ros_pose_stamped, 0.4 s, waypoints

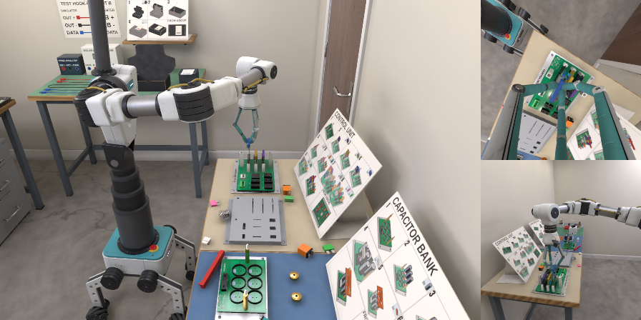R 543 20 130, 1 0 -100, 100 7 1, 4, tips 0 -12 199, 6 4 198, -3 4 199. Base. Camera 652 -1263 799, -10 86 -51, 99 10 -2
pose: {position: {x: 0.5429, y: 0.0196, z: 0.1302}, orientation: {x: 0.682, y: 0.731, z: 0.002, w: 0.003}}
gripper: {position: 0.0036}
thumb: {thumb_x: 0.0000, thumb_y: -0.0121, thumb_z: 0.1992}
index: {index_x: 0.0059, index_y: 0.0041, index_z: 0.1976}
middle: {middle_x: -0.0031, middle_y: 0.0042, middle_z: 0.1988}
base: {forward: 0.0000, left: 0.0000, turn_left: 0.000}

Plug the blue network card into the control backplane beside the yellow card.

pose: {position: {x: 0.5406, y: 0.0267, z: 0.1192}, orientation: {x: 0.682, y: 0.731, z: 0.002, w: -0.002}}
gripper: {position: 0.0093}
thumb: {thumb_x: 0.0000, thumb_y: 0.0055, thumb_z: 0.1928}
index: {index_x: -0.0061, index_y: -0.0069, index_z: 0.1916}
middle: {middle_x: 0.0119, middle_y: -0.0138, middle_z: 0.1898}
